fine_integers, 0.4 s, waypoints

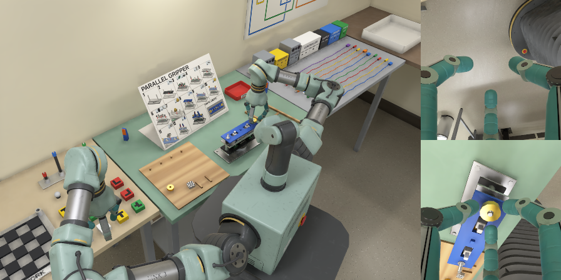R 325 -512 131, 0 0 -100, -93 36 0, 34, tips 0 -25 147, 22 12 147, -21 13 147. L 353 320 299, 0 0 -100, 0 -100 0, 50, tips 0 33 147, 29 -16 147, -29 -17 146. Base. Camera -174 647 1130, 39 -63 -67, -84 -55 3
32450,-51176,13082,17777,-25883,-57,3381,0,-2485,14666,2180,1232,14669,-2134,1268,14682,35336,32037,29851,-31402,-12,32,5013,0,3319,14682,2858,-1634,14663,-2866,-1651,14615,0,0,0

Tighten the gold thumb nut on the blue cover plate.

32462,-51151,13100,29132,-11650,-56,3357,0,-2456,14665,2202,1210,14655,-2156,1325,14675,35322,32057,29854,-31407,-13,28,5054,0,3340,14688,2892,-1644,14672,-2873,-1659,14598,-4,-11,-3
